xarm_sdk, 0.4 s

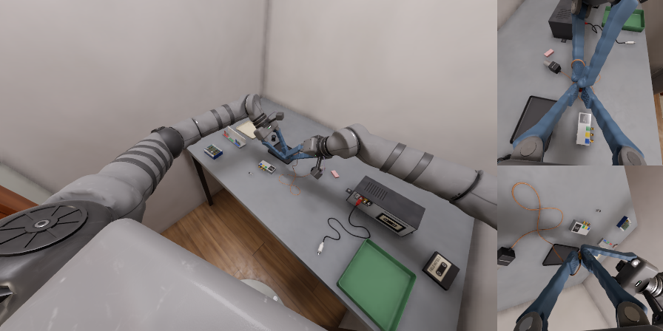R 602 81 141, 28 61 -74, -46 76 46, 7. L 612 106 125, -10 -71 -70, -95 27 -14, 6. Camera 91 33 624, 60 28 -75, 42 -91 0
right.set_servo_cartesian([601.8, 81.0, 141.3, 148.2, 29.6, -166.2])
right.set_gripper_position(46)
left.set_servo_cartesian([611.8, 106.4, 124.6, -168.4, -44.7, -114.3])
left.set_gripper_position(42)

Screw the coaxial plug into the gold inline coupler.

right.set_servo_cartesian([601.9, 81.1, 141.2, 138.0, -6.3, -211.5])
right.set_gripper_position(41)
left.set_servo_cartesian([611.8, 106.4, 124.3, -168.4, -44.6, -114.3])
left.set_gripper_position(2)
